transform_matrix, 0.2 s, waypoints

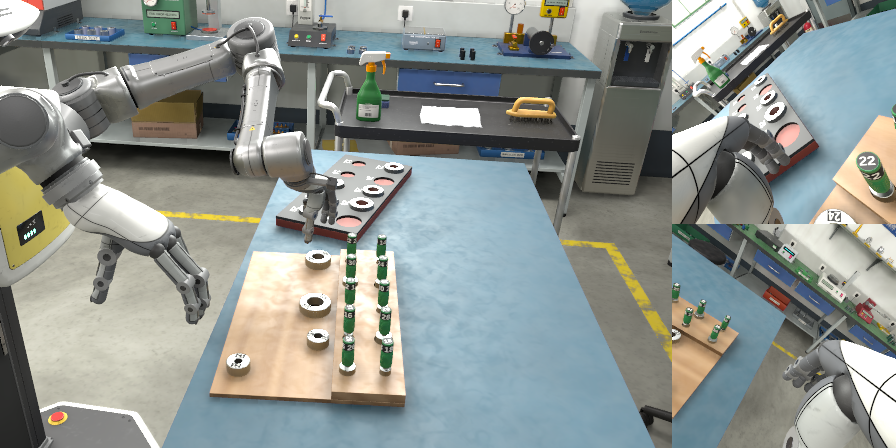R 495 -355 261, 0 0 -100, 100 0 0, 104, tips 9 -10 133, 25 112 135, 7 113 135, -11 113 131. L 602 224 71, 1 4 -100, -24 -97 -4, 73, tips 11 -6 134, 26 -95 135, 7 -95 136, -11 -44 71. Base. Camera 795 -954 694, -12 88 -46, 99 15 3
right matrix: 0.000 1.000 -0.003 0.495 1.000 0.000 -0.001 -0.355 -0.001 -0.003 -1.000 0.261; gripper: 0.104; thumb: 0.009 -0.010 0.133; index: 0.025 0.112 0.135; middle: 0.007 0.113 0.135; ring: -0.011 0.113 0.131
left matrix: 0.972 -0.236 0.006 0.602 -0.236 -0.971 0.039 0.224 -0.004 -0.039 -0.999 0.071; gripper: 0.073; thumb: 0.011 -0.006 0.134; index: 0.026 -0.095 0.135; middle: 0.007 -0.095 0.136; ring: -0.011 -0.044 0.071
base: 0.000 0.000 0.000

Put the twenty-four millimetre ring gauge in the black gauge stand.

right matrix: 0.000 1.000 -0.001 0.495 1.000 0.000 0.001 -0.356 0.001 -0.001 -1.000 0.261
left matrix: 0.994 -0.110 0.002 0.608 -0.110 -0.993 0.043 0.177 -0.002 -0.043 -0.999 0.064
